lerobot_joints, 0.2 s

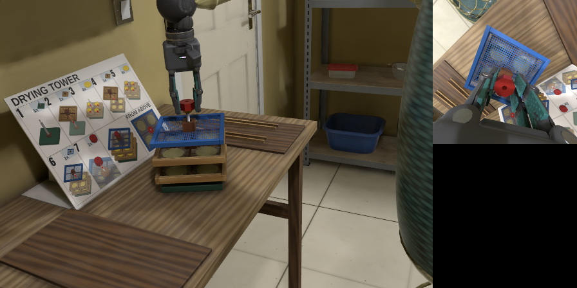R joints 108 29 75 105 -77 -80 -64, 698 1 207, 1 0 -100, 68 74 0, 34. Torso joints 649. Camera 1 714 560, 59 -69 -43, -78 -63 -7
{"j1.pos": 107.9, "j2.pos": 28.8, "j3.pos": 74.9, "j4.pos": 105.1, "j5.pos": -77.0, "j6.pos": -80.2, "j7.pos": -64.3, "grip.pos": 31, "t1.pos": 648.7}

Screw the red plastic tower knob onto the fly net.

{"j1.pos": 107.2, "j2.pos": 29.0, "j3.pos": 75.3, "j4.pos": 105.1, "j5.pos": -77.6, "j6.pos": -80.3, "j7.pos": -64.2, "grip.pos": 22, "t1.pos": 647.7}
